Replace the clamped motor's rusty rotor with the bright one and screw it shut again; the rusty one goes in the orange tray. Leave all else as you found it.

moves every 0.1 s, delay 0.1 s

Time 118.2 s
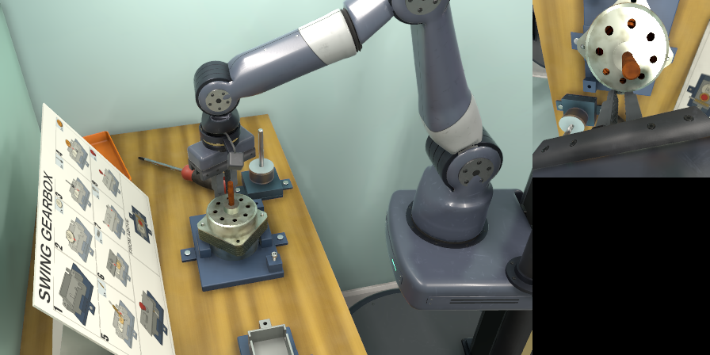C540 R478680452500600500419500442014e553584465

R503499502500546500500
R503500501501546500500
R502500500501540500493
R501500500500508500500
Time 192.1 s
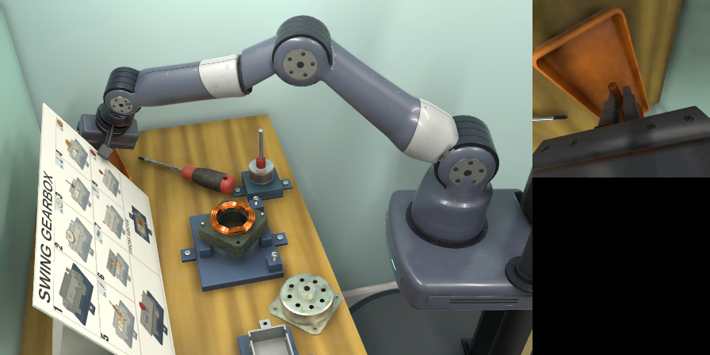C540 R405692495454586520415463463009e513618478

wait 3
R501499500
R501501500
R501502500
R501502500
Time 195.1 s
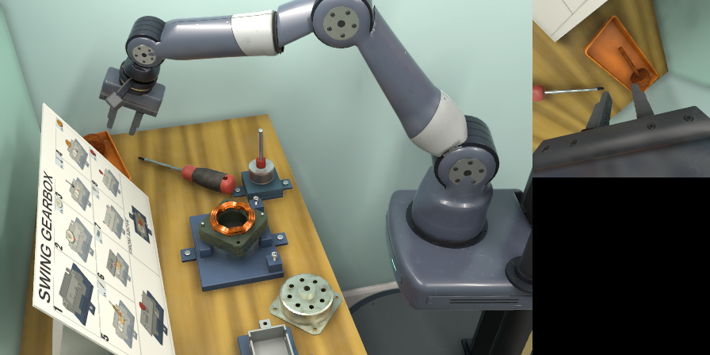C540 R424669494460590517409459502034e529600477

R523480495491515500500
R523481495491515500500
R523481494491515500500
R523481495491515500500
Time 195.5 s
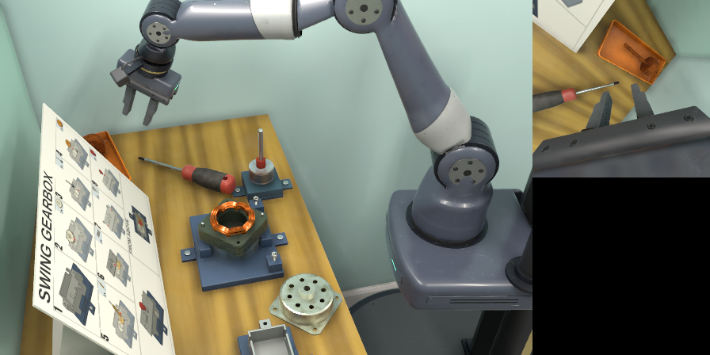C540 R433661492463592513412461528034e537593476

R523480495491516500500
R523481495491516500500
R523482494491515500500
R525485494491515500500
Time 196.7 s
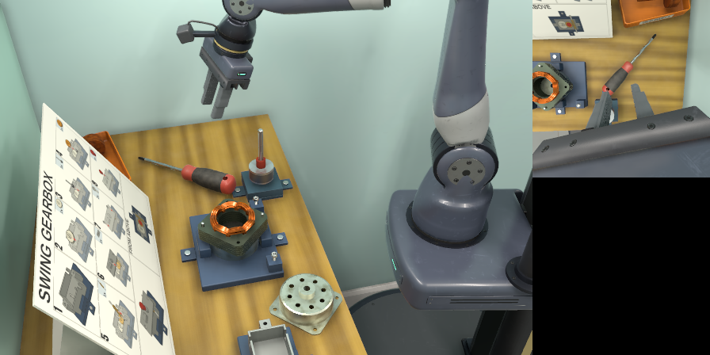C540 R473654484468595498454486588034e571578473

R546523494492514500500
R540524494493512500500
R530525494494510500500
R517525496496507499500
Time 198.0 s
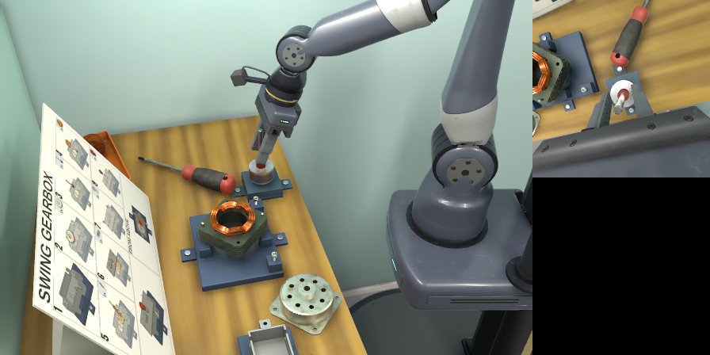C540 R492676480467594492477500597034e583576471

R500500501
hold
hold
hold
hold
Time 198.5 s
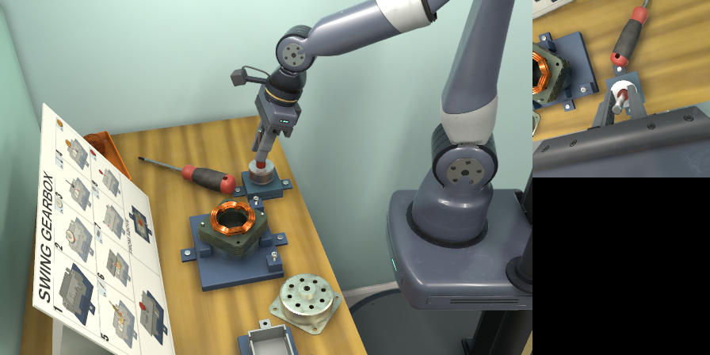C540 R492676480467594492477500597018e583576472

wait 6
R500500500
hold
R500501500
hold
hold
R500492500
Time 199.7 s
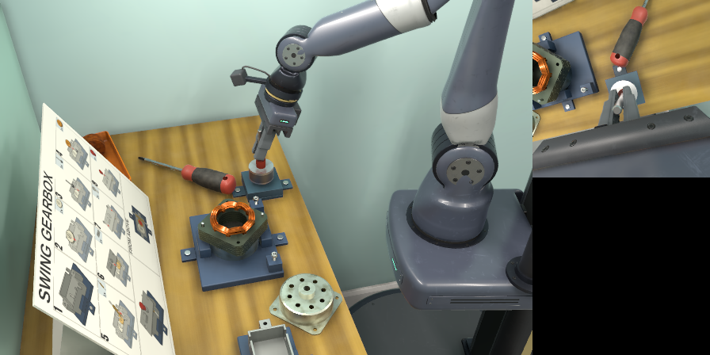C540 R492676480467594492477500597009e582576472

R500483500
R500469501
R500460500
R500458497
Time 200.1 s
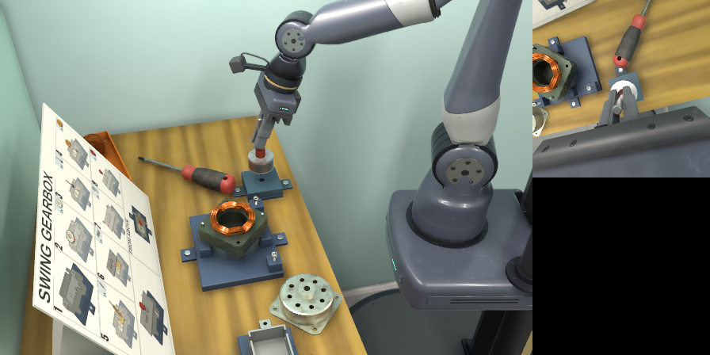C540 R492667480467594492477500597009e586576471

R498465491
R494478479
R490489467
R488496458
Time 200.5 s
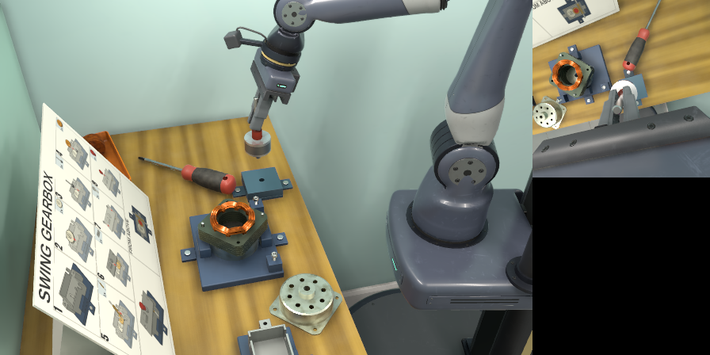C540 R490655473467594492477500597009e591576470

R486499452
R486499450
R486499450500500501500
R488499456
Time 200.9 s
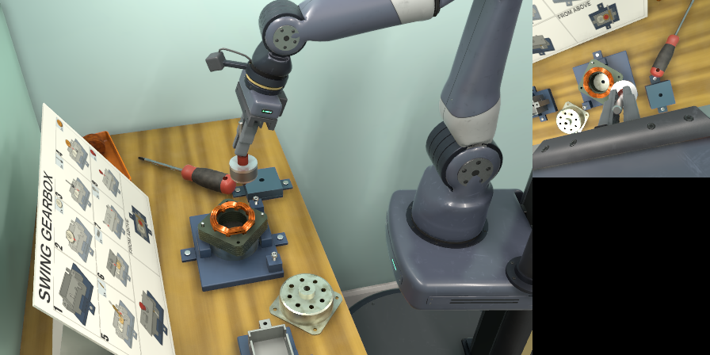C540 R484654452467594493477500597009e585576470

R490500463
R493507476
R496514488
R499518497
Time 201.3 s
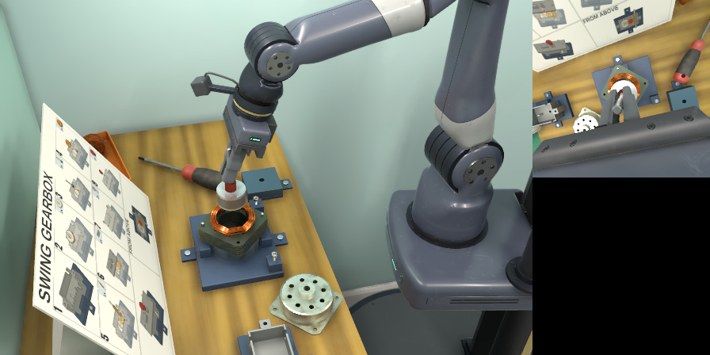C540 R480657437467594493477500597009e578577467

R501516500
R501510501
R501502501
hold
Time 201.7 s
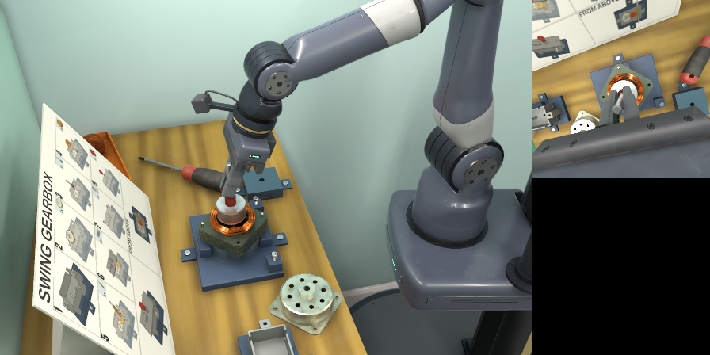C540 R480663437466594492477500597009e575577466

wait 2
R501499501
R500501501
R500503501
R501504501
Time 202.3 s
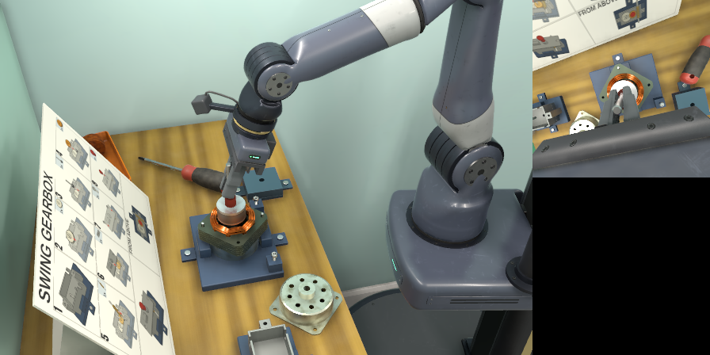C540 R480664437466594492477500597009e575577466

R501504501
R501504501
R500504500
R500504500
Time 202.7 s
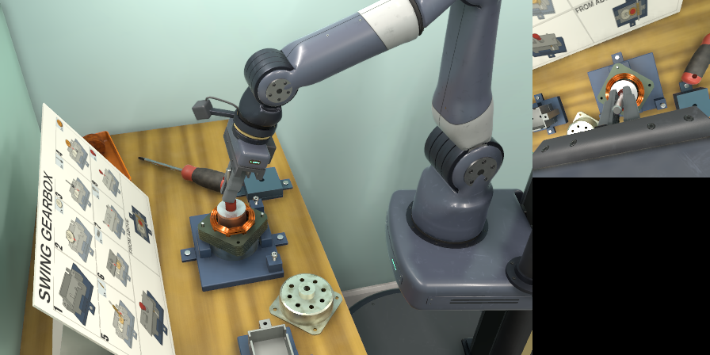C540 R480666437466594492477500597009e574578466

R501504501
R501505501
R500505501
R501504501
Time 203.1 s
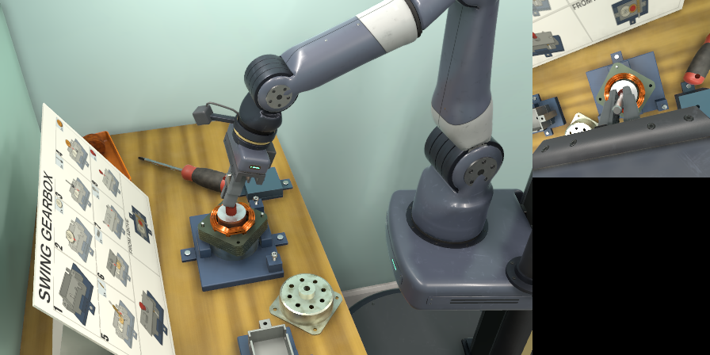C540 R480669437467594492477500597009e573578465

R501504500
R500504500
R500504501
R500504501
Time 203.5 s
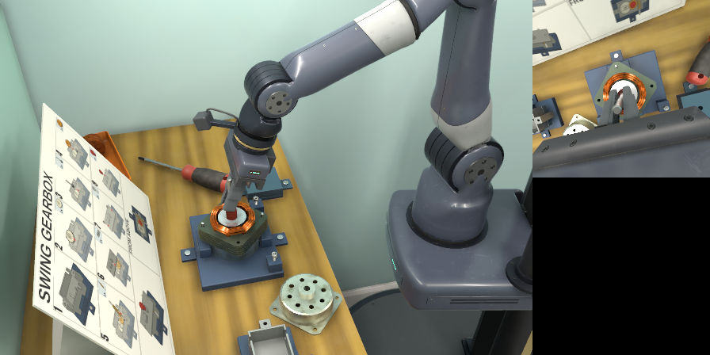C540 R480671437467594493477500597009e572578465

R500504501
R500504500
R501503500
R501501501
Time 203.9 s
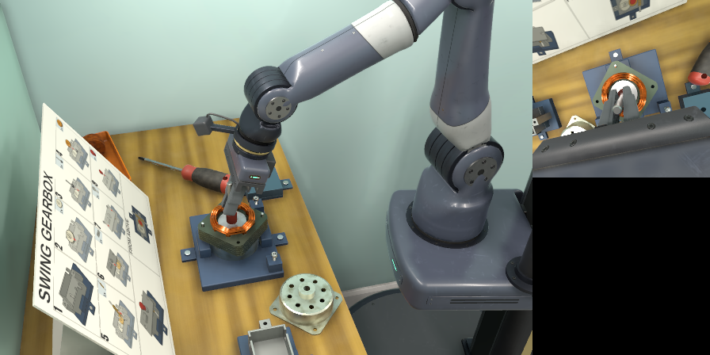C540 R480674437467594493477500597009e571578464

R500502501
R500499501
hold
hold
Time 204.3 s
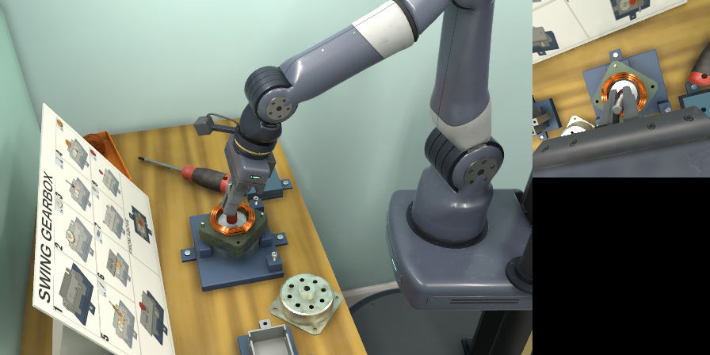C540 R480674437467594492477500597009e571578465

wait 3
R500500500500500500516
hold
hold
R501499501
hold
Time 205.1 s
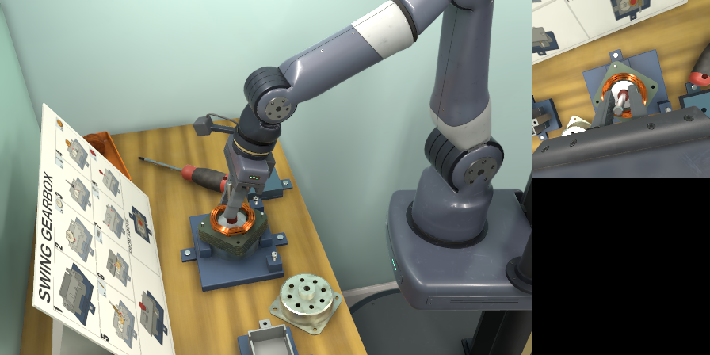C540 R480674437467594492477500597025e571578464

hold
R501495501
R503486501
R505474502
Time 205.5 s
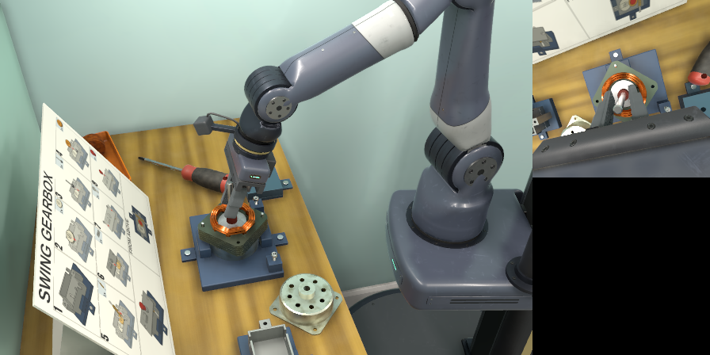C540 R480673437467594492477500597025e571578465

R507463502
R509462500500500500540
R511469497500500500540
R514481490500500500540
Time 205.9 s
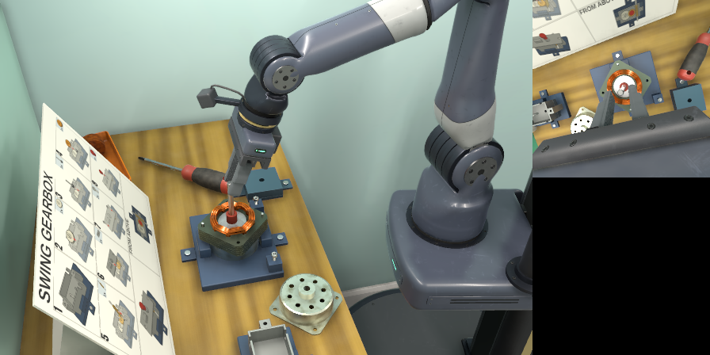C540 R483659437467594492477500597028e579577467

R520493480500500500540
R528500471500500500540
R533503465500500500540
R534505464500500500540
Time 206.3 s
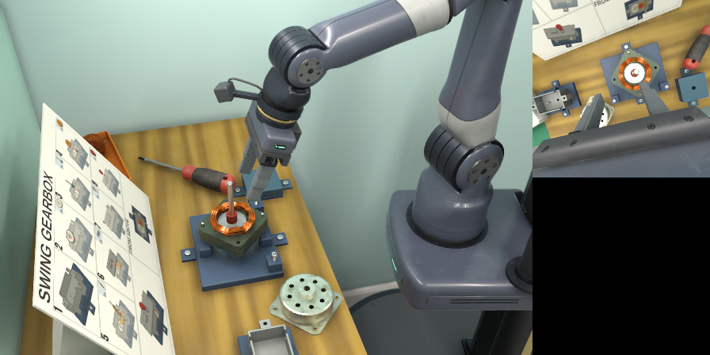C540 R492655429466594492477500597064e585576468

R533509464500500500537
R531517468
R527527473
R522536479
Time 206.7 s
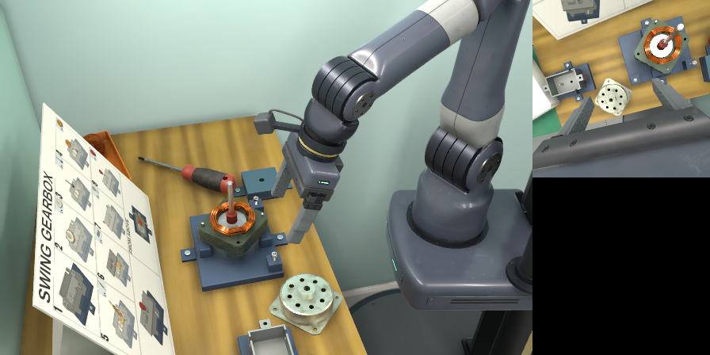C540 R506659414466594493477499597100e588576469

R515542485
R510537491
R507528494
R504516497
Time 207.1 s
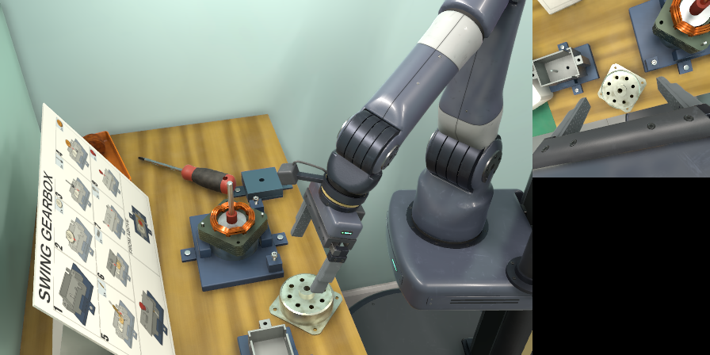C540 R514675406467594493478499597110e583577464

R502507499
hold
hold
hold
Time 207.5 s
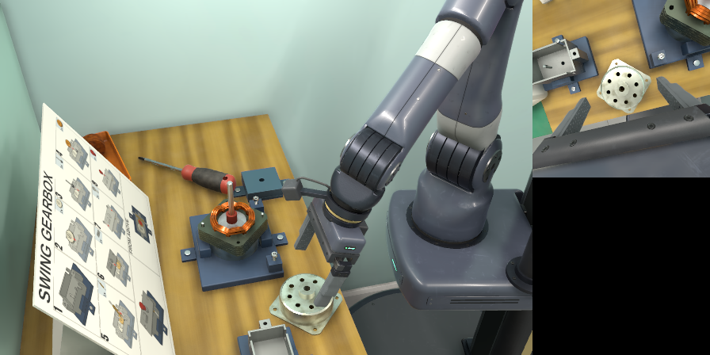C540 R515680405467594493477500597110e581577462

hold
R500499501
hold
R500499501
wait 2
R499507501
R498514500
R496521499
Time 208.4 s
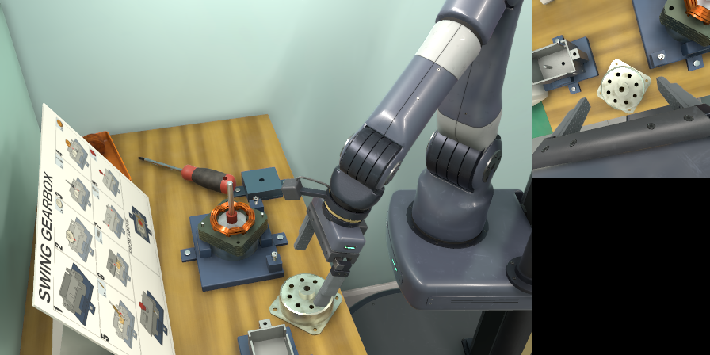C540 R515681405467594492477500597110e581577461

R496525499
R497523500
R499517500
R499513500
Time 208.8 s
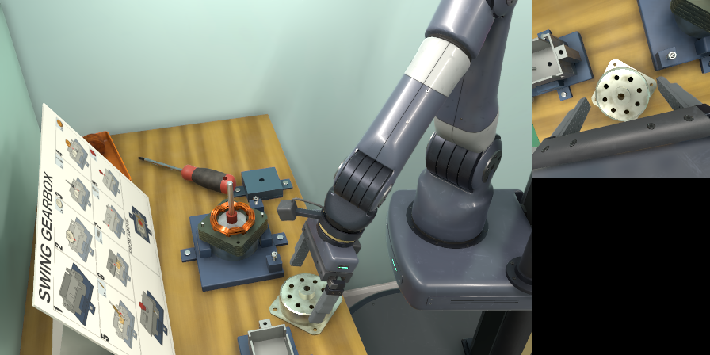C540 R513691405467594493477500597110e575578455

R500510501
R501506501
hold
hold
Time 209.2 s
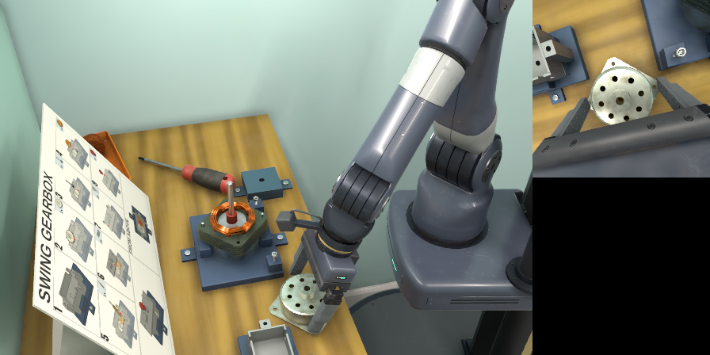C540 R513695405467594493477500597110e573579453

R500499501500500500460
R500499501500500500460
R500499501500500500460
R500499501500500500460
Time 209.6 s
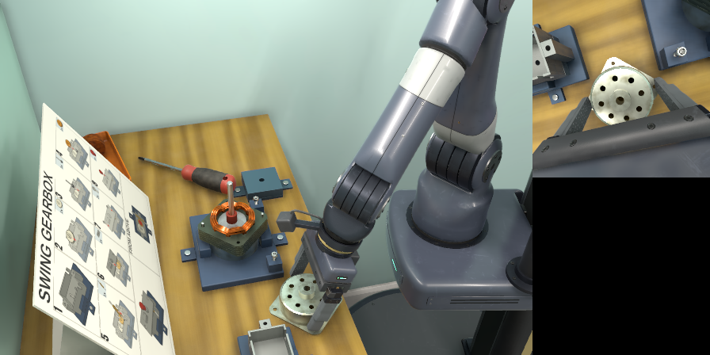C540 R513695405467594493477500597098e573579453

R500500501500500500460
R500500500499500500490
R500500501500500500490
R500500501500500500490
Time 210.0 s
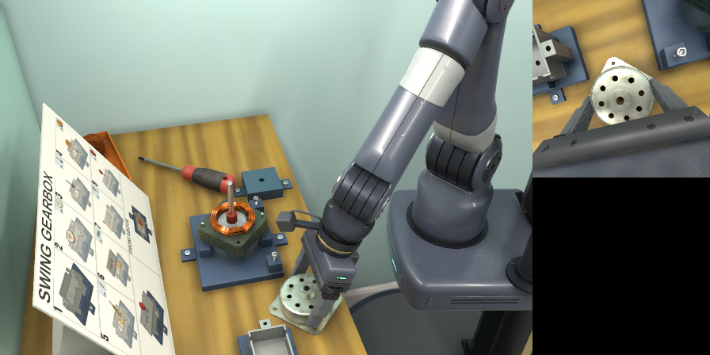C540 R513695405467594492477500597089e573579453

hold
hold
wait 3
R500490501
R500478501
